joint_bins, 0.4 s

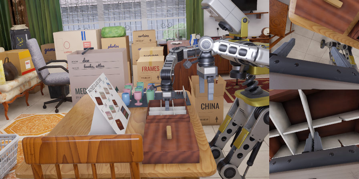R joints 85 3 -103 72 -91 77 -100, 465 36 810, 1 -1 -100, -17 -98 1, 3. L joints 121 82 -105 97 -84 105 -166, 377 460 1012, 0 0 -100, -3 -100 0, 110. Torso joints 362. Base. Camera 763 1634 1354, -7 -97 -25, -99 9 -6

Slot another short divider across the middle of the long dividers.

127 128 128 127 128 128 127 56 128 128 128 128 128 128 128 255 128 128 128 128
